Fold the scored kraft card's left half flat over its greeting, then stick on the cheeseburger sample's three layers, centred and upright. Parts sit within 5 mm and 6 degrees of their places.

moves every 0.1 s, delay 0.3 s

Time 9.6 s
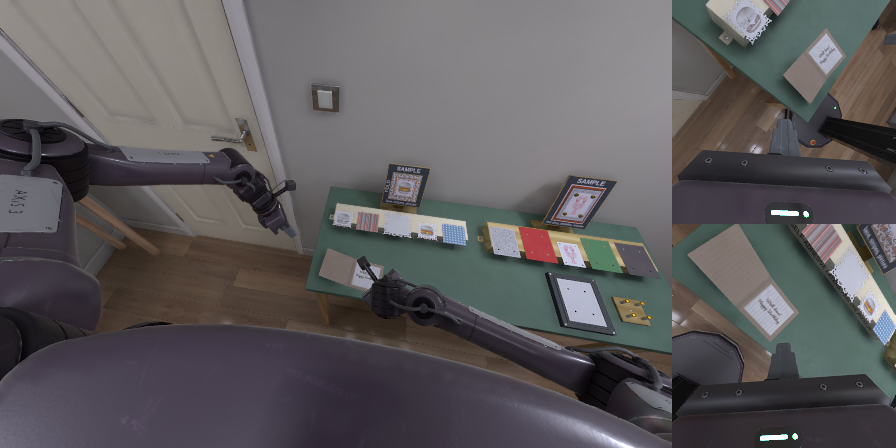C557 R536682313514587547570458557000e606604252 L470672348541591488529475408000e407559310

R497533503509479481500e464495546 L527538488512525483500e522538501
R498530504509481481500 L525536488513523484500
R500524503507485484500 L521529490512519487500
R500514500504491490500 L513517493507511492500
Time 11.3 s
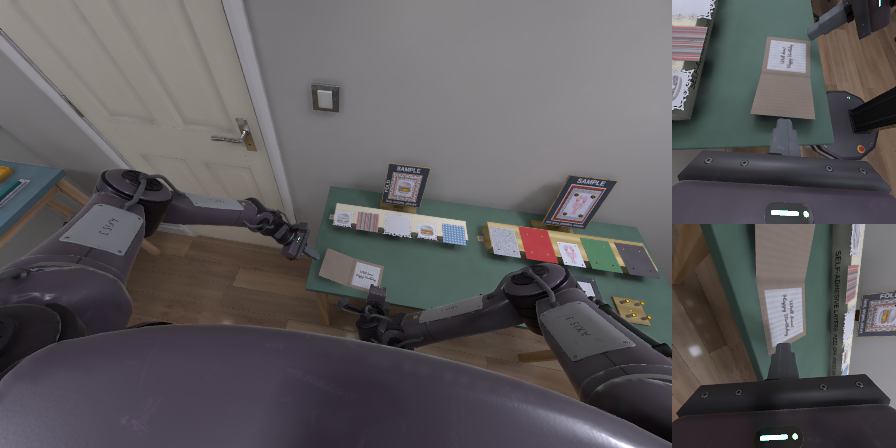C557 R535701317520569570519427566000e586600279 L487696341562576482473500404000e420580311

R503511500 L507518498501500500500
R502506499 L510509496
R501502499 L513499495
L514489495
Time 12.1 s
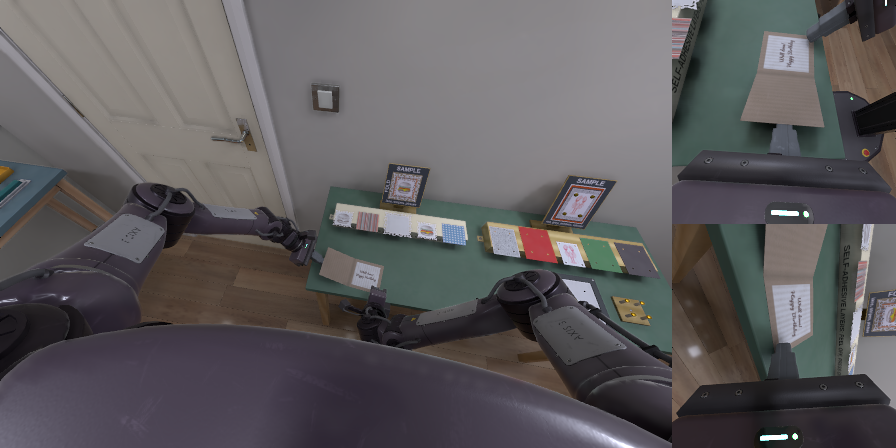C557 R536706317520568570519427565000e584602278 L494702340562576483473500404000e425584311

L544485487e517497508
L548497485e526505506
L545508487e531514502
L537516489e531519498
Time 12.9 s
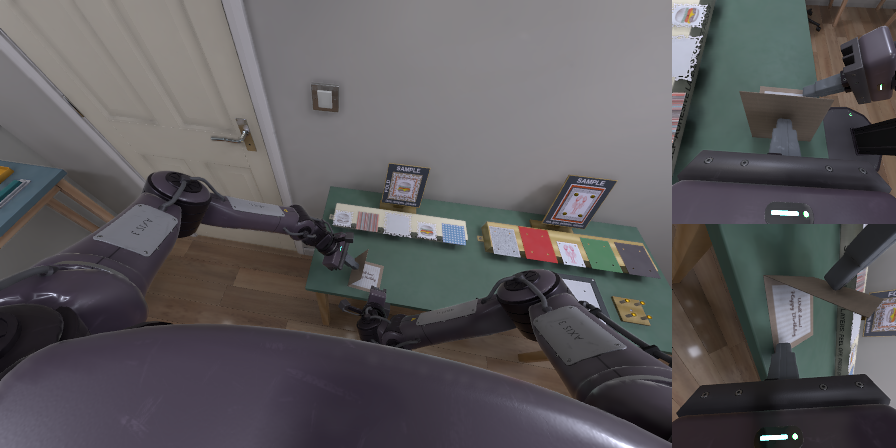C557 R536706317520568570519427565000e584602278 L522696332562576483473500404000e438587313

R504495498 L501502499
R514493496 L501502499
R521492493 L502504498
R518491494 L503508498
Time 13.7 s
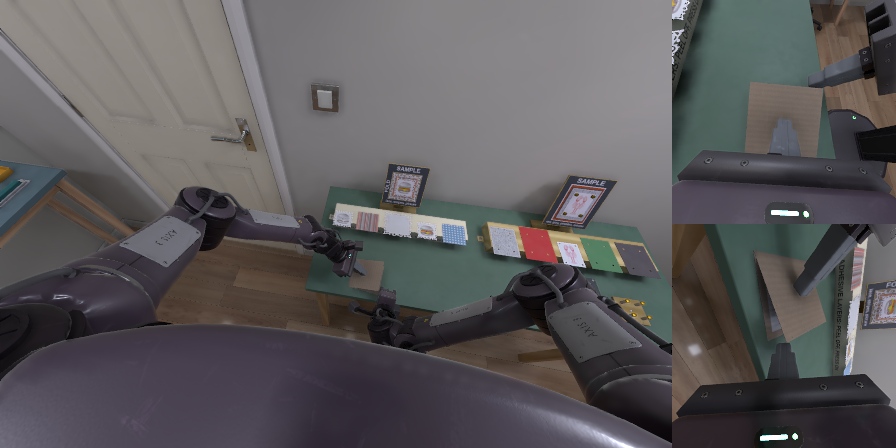C557 R543702315519569570519427566000e590597279 L527704330562576483473500404000e444592310

R487509504
R493509502
R496508501
hold
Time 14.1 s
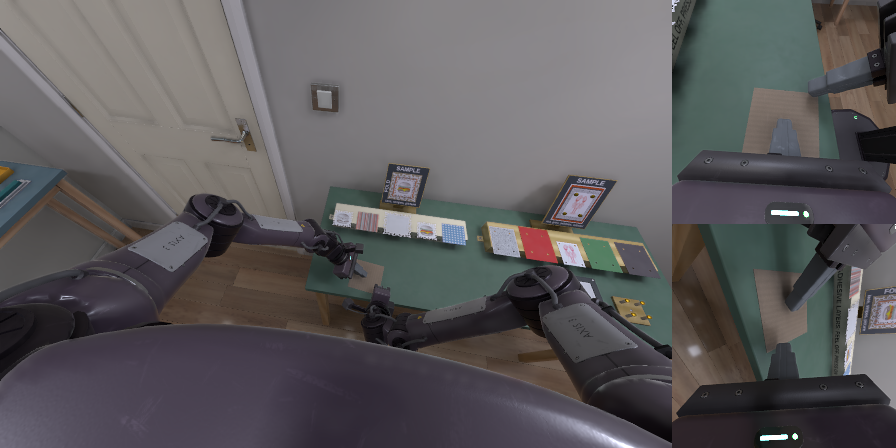C557 R537705318520569570519427566000e586601278 L528706330563576483473500404000e446594309

hold
L498498500
L494495501
L483494504500501500500
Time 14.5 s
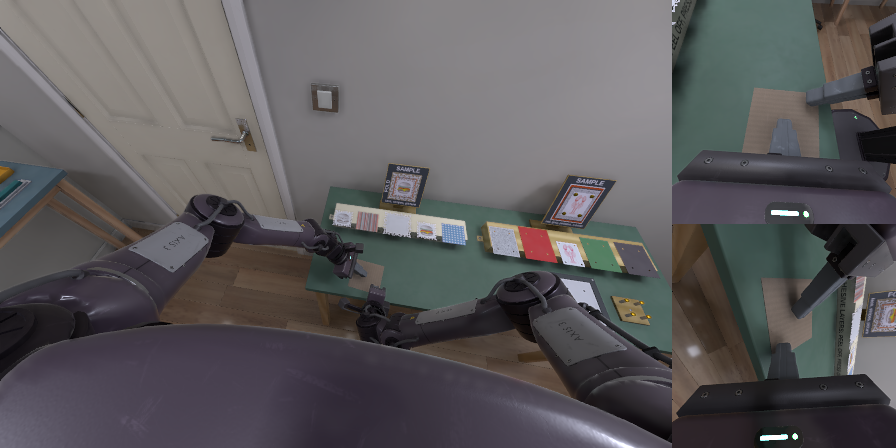C557 R536706319520568571519427565000e584603278 L527706331562576483473500404000e446594310

L473497506
L479504505
R498502500500500500532 L492509501
R498497500 L500513499
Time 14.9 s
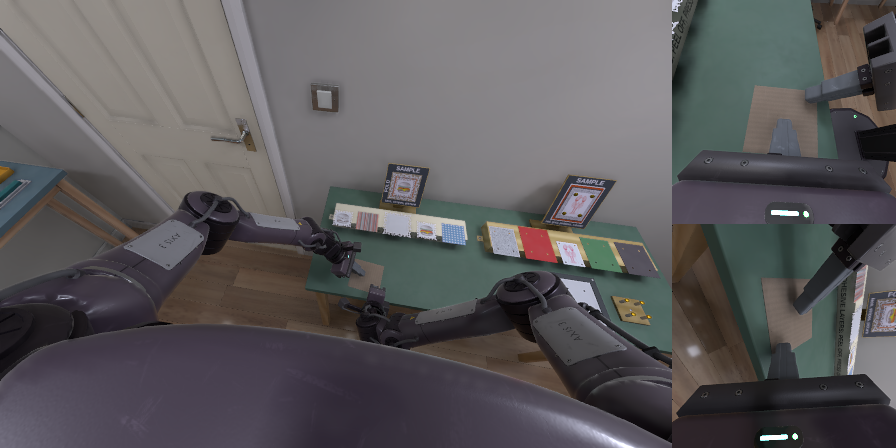C557 R535706319520568570519427565000e584603278 L522705332562577482472500404000e440591311

R499491500 L500516499
R506482501502500500500 L500517499
R512477503506500499500
R518478505508500498500
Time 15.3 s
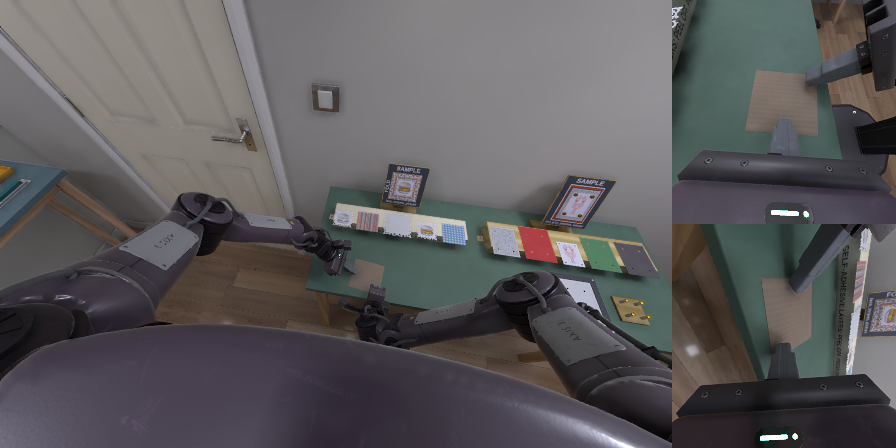C557 R536705319521568571518426565008e585602279 L520706334563575482472500404000e442593311

R521481508509500497500
R522489516509500497500e499496504
R522496524507499498500e505505493
R526500533506498498500e512507488
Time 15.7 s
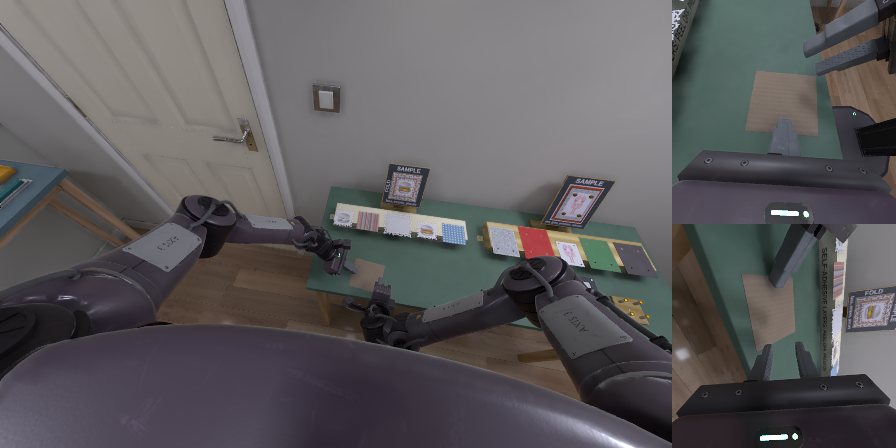C557 R541696321522561577517420558032e586595286 L520706334564575481472500404000e443594311

R528501542506497499500e516507486
R528501547506496499500e517509482
R528500551505495499500e514510480
R527500548504496499500e510510482
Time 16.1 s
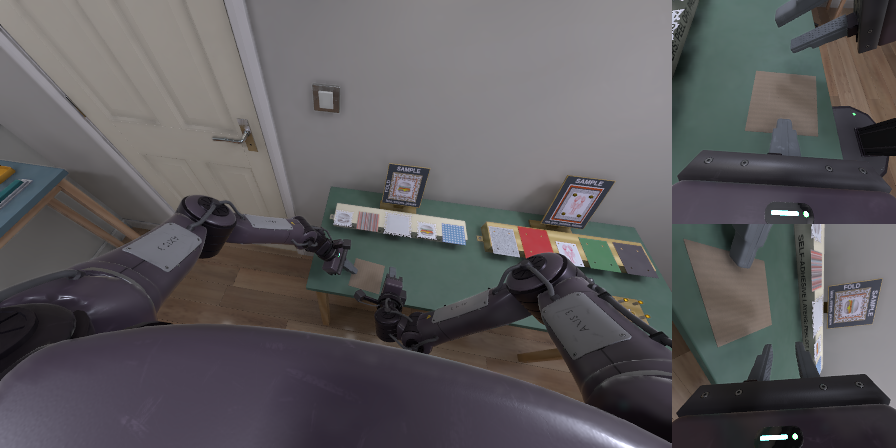C557 R551694333522551583513414549032e590597282 L520706334564574481472500404000e443594311

R524501542503496499500e504508489
R517501532503497500500
R511501522502498500500
R505501511
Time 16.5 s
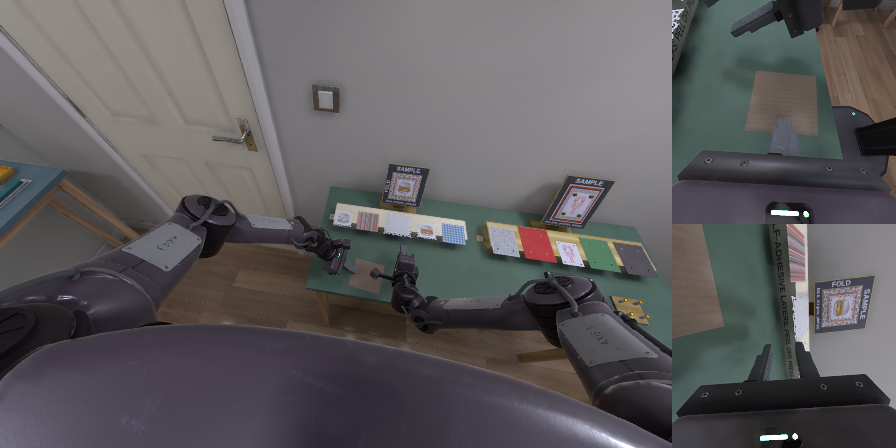C557 R562694353518544588508410543032e594601274 L520706334564575481472500404000e443594311

hold
hold
hold
hold
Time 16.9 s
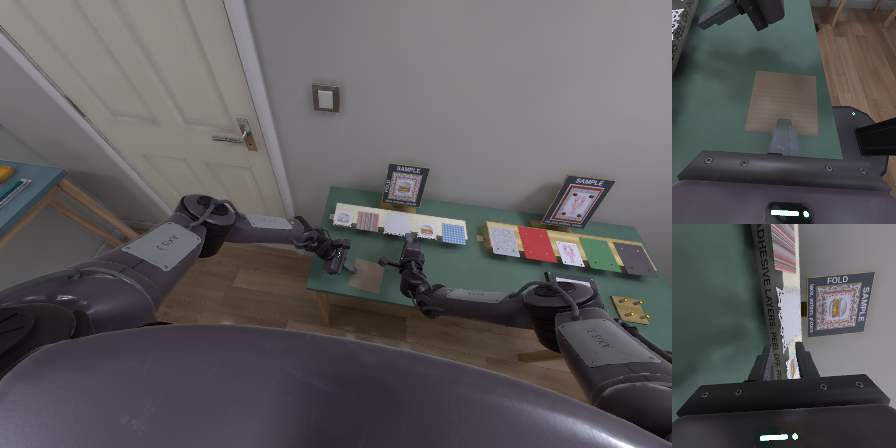C557 R566694361516542589507409541032e593602275 L520706334564575481472500404000e443594311

R501502502
R502502503
hold
hold
R502502509 L500518498
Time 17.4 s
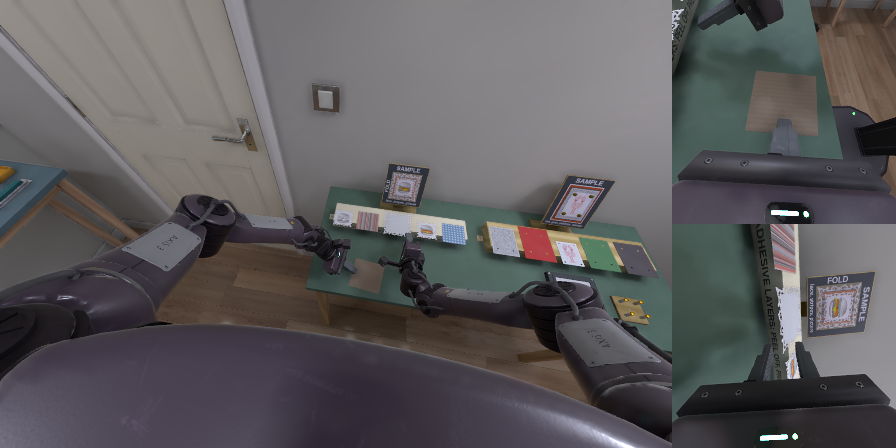C557 R566694361516542589507409542032e593602275 L520706334564575481472500404000e443594311

R503503517
R504503520
R504503518499500501468 L500516498
R503503511 L500507498
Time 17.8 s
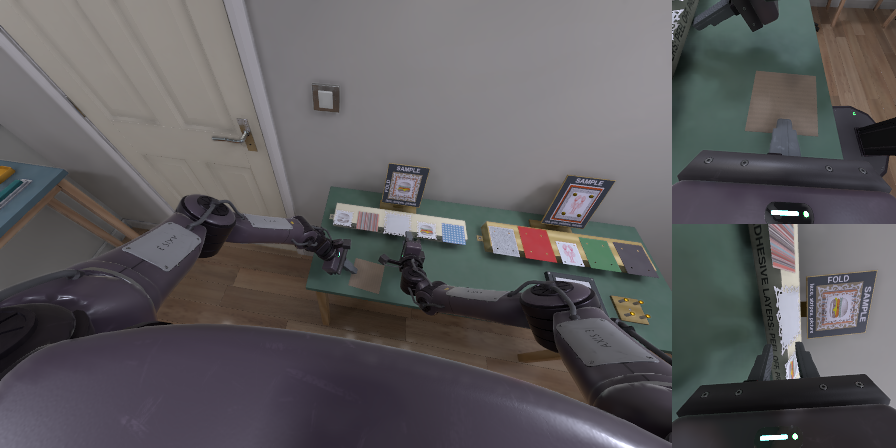C557 R567695365516542589507409541032e591602275 L520706334564575481472500404000e443594311

R502501504500500500500 L499495498
L494481501
L488470505e480476511
L483472505
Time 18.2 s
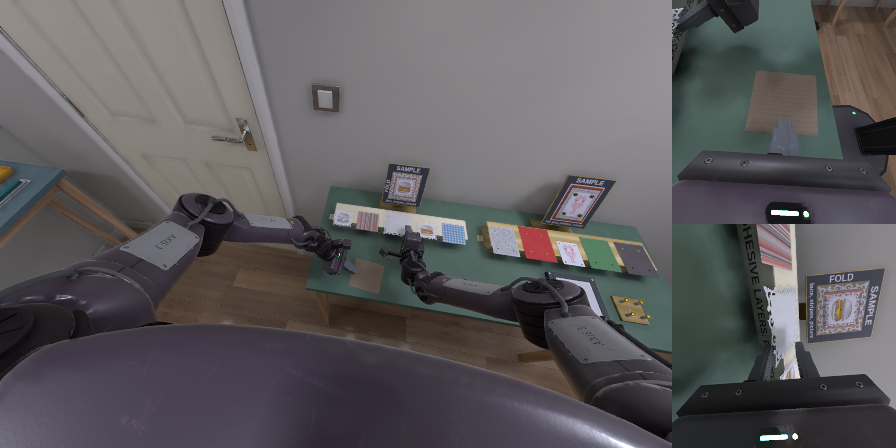C557 R567696369515543589507410542032e588603274 L518706332562576481472499404000e440592310

L484479505
L490489503
L497496501
hold
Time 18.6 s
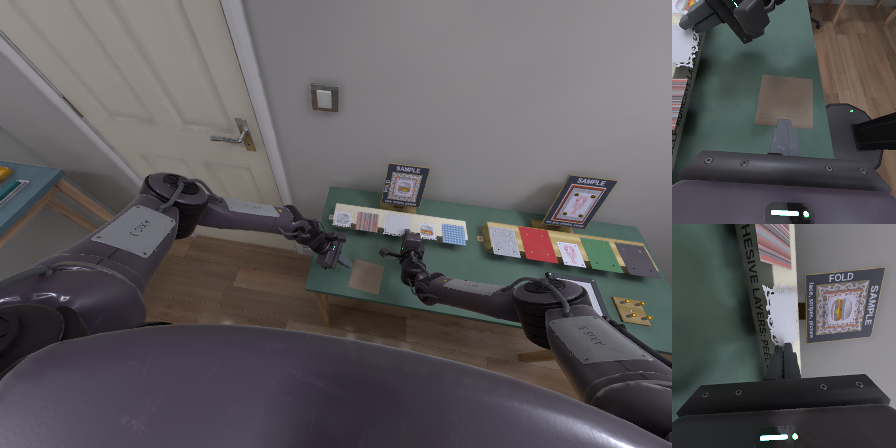C557 R567696368515543589507410542001e589602274 L513695335562576482472500404000e431583313

hold
hold
hold
L499500498
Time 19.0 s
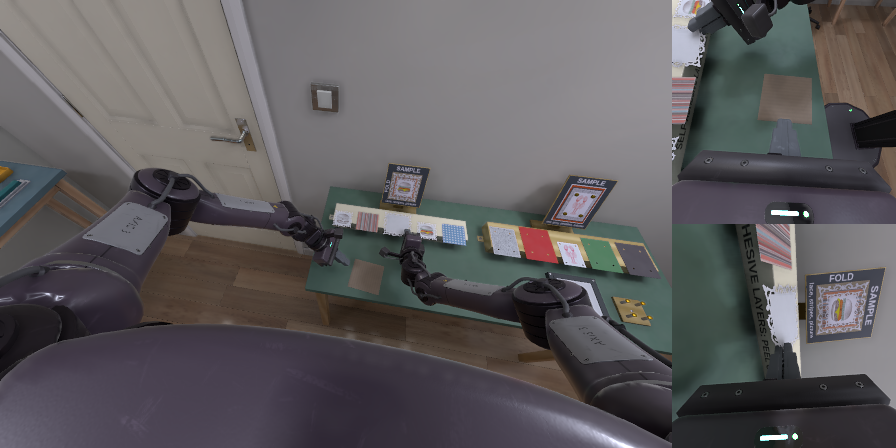C557 R567696368515543589507410542000e589602274 L512694335562576482472500404000e430582313

L498500498
hold
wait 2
R498497498499500494500 L499500499
R498494498498500488500 L499500500
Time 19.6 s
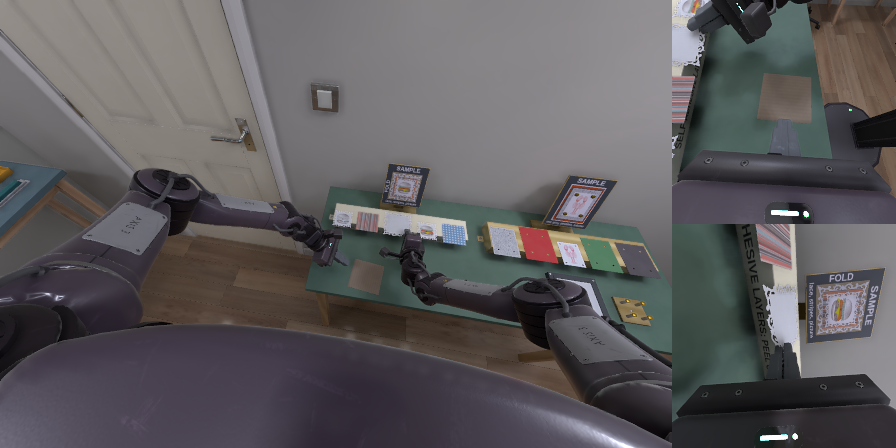C557 R567696368515543589507410542000e589602274 L512694335562576482472500404000e429582313

R498491498498500489500
R498488497500500494500 L500500499
R497480494502500500500 L500499499
R497472490503499505500e519484503
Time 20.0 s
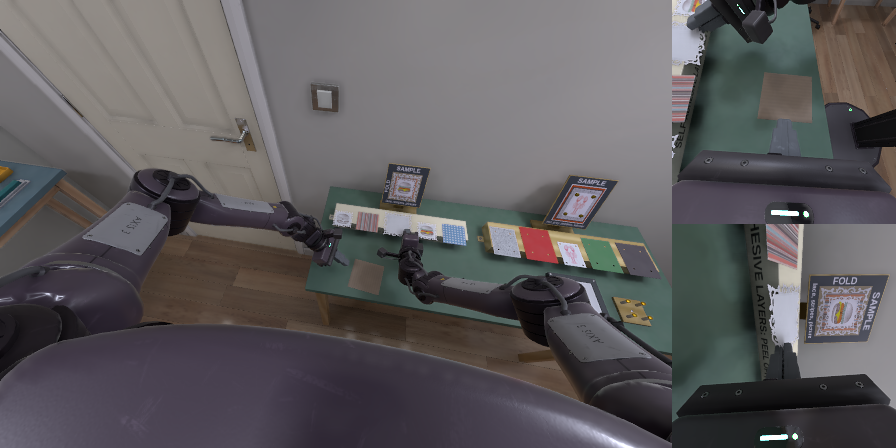C557 R567695367521543588496411545000e588601274 L511694335562576482472500404000e429582312

R496466484504499508500
R498478480503500508500
R491488480501500506500
R484498475499501504500
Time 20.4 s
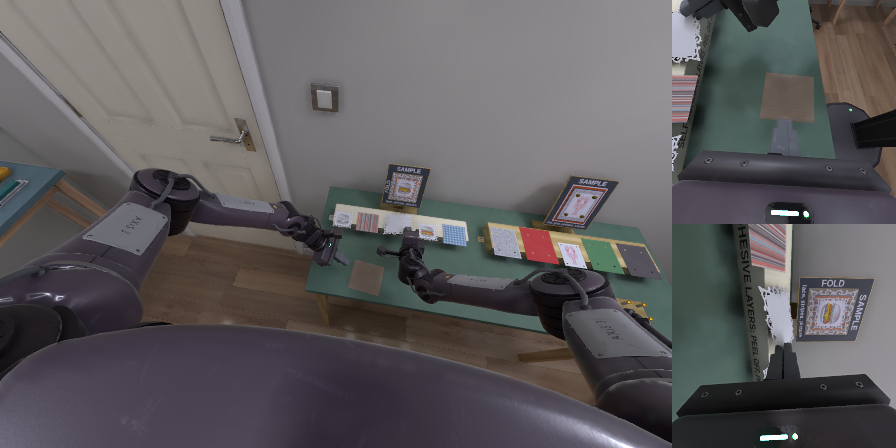C557 R566686364519543588500410544000e596595275 L511694335562576482472500404000e430582313

R474501467496503503500
R467500461495504502500e494505501
R463499459494504502500e490506503
R464500460494504502500e487509503
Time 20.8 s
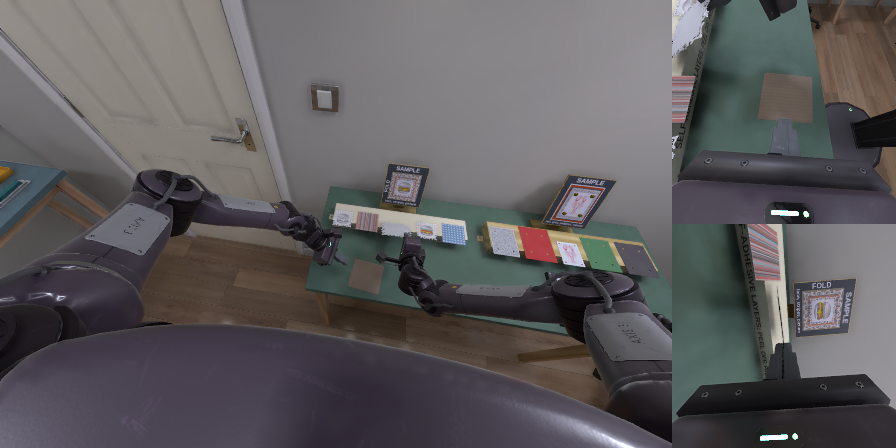C557 R559684353518547587507412546000e599595273 L511695336562576482472500404000e430583313

R470501466495504502500e487509502 L499499499
R476502474495503502500
R483503483497503501500
R489506488
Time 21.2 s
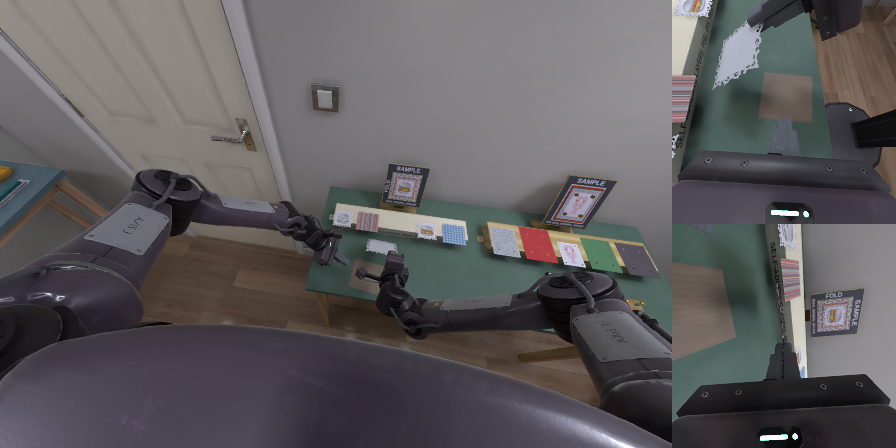C557 R545684337521555581513416553000e595598275 L512694336562576482472500404000e430583314

R492510491499501500500
R494513492
R495514492499500501500
R496514490499500501500
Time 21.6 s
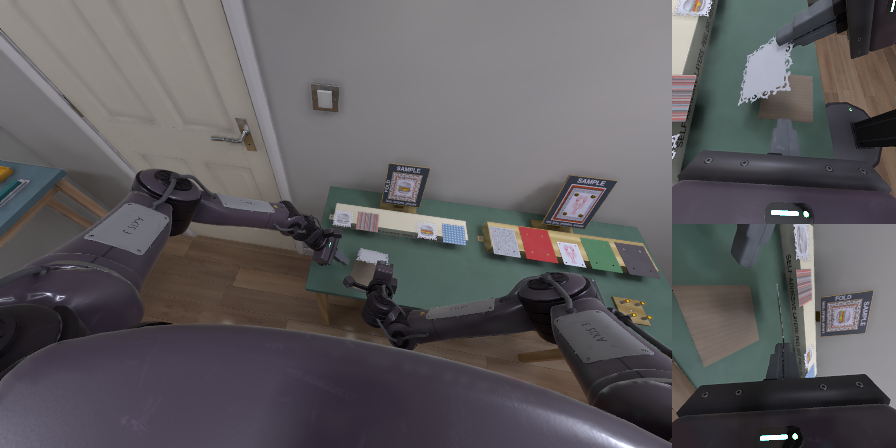C557 R539687331523558578515418556000e590601275 L512694336562576482472500404000e430583313

R496513489497500501500
R496512486496500501500
R497515486495500502500
R496519486494500502500
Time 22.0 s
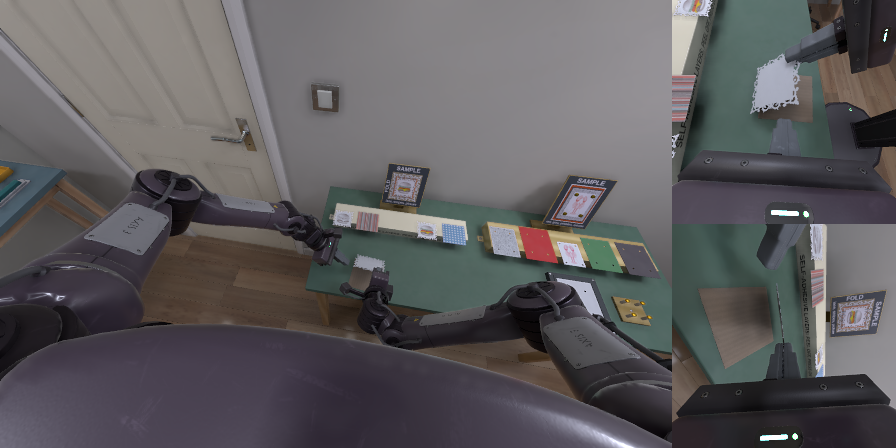C557 R537693327522560577516420558000e588605272 L511694336562576482472500404000e430583313

R498519489494500502500
R499517492495500502500
R500510496
hold
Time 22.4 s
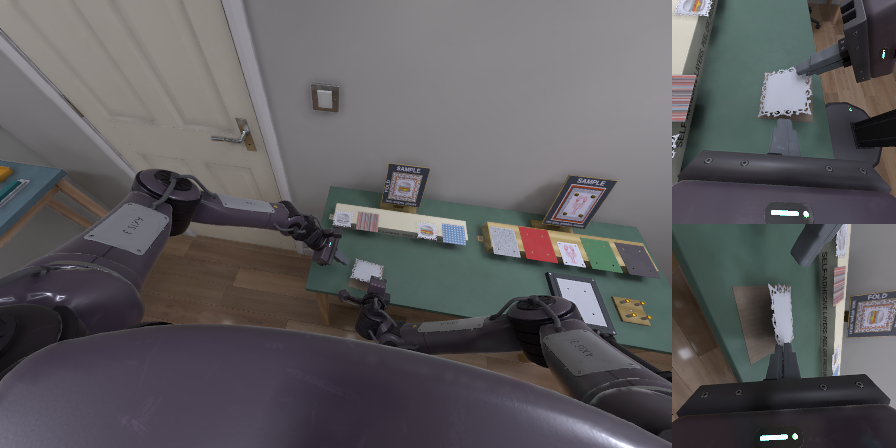C557 R535701322521567571519426564000e588608267 L511694336562576482472500404000e430583313

hold
hold
hold
hold
R499498498 L501499499
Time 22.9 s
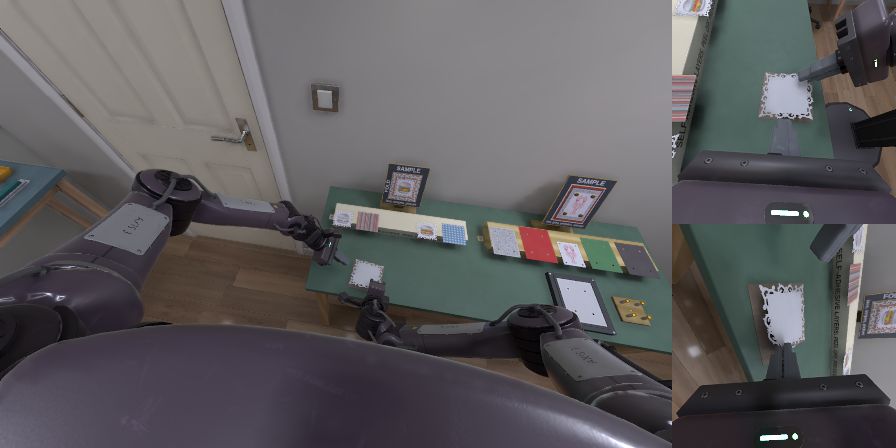C557 R535703321520569570519427566000e588609265 L512694336562576482472500404000e430583313

hold
hold
R500501499 L513504495
R500503498 L526510491
R500505498 L535516488
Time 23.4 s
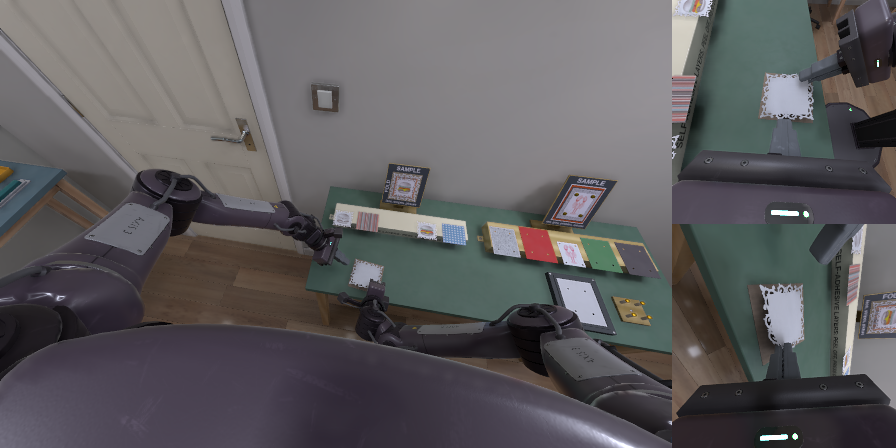C557 R535703321520569570519427566000e588609266 L512694336562576482472500404000e430583313

R501505498 L537519487
L531518489
R500500499 L521515493
L509513496
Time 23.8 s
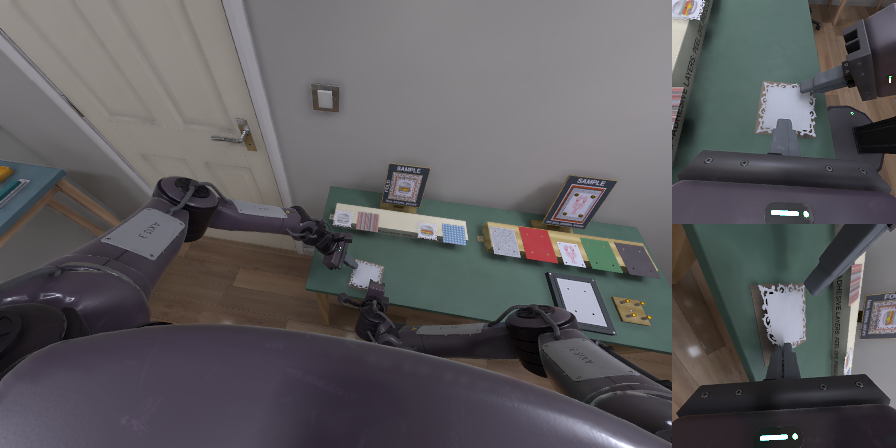C557 R535705321520569570519427566000e587610265 L523700333562576482472500404000e442590311

R499499499500500500510 L502510498
R498499499500500500509 L498507499
hold
hold
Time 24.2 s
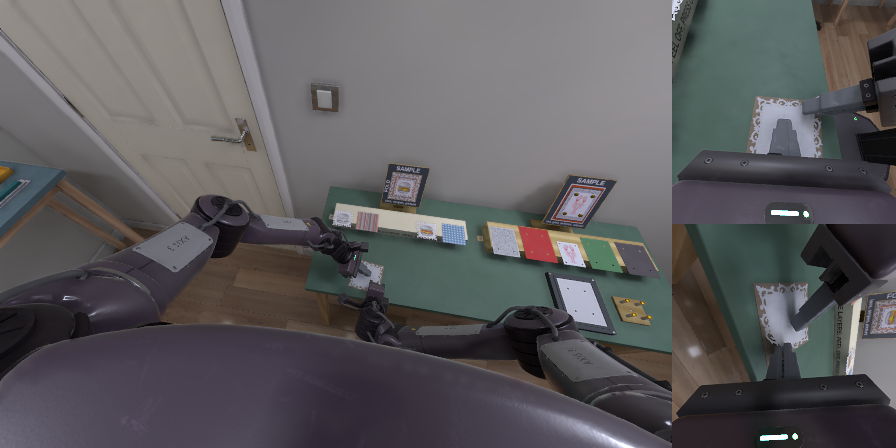C557 R535706321520569570519427566000e587610265 L531706330562576482472500404000e449594309

hold
hold
hold
hold
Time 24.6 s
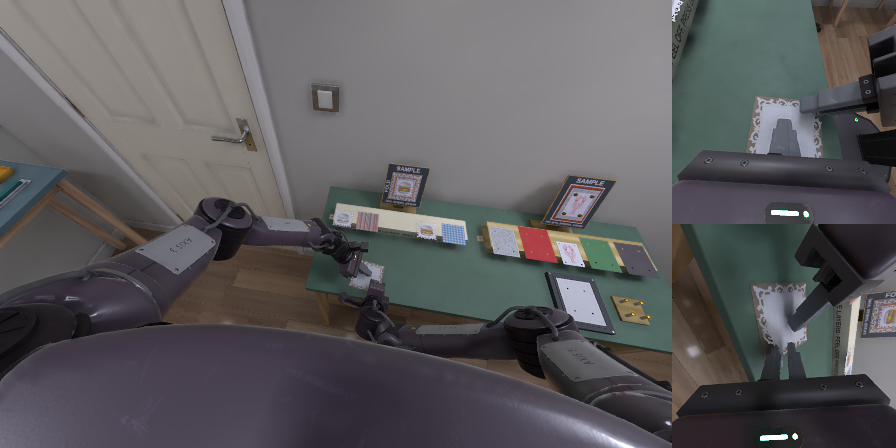C557 R536705322521568570519427565009e587610266 L532706331563575482472500404000e450595309

R496500491
R494499484
R494498481
R495496483 L498506499
